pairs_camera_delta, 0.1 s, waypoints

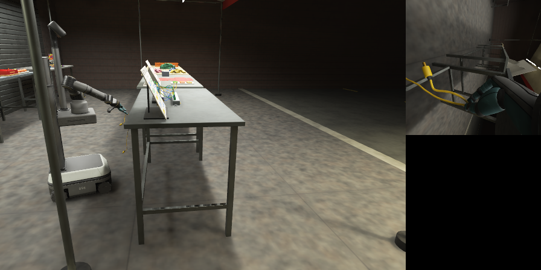R -660 -188 2267, 68 64 36, -20 -30 93, 0, tips 13 34 105, 14 45 106, 5 38 52. Base. Camera 1203, 2 -95 -31

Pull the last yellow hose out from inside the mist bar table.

position x=+1 y=-34 z=-11 rotation rx=+0.1 ry=+0.2 rz=-0.6 grip=+1 thumb thumb_x=+1 thumb_y=+17 thumb_z=-7 index index_x=+3 index_y=-19 index_z=-8 middle middle_x=+0 middle_y=+0 middle_z=+0 | base forward=+0 left=+0 turn_left=+0.0
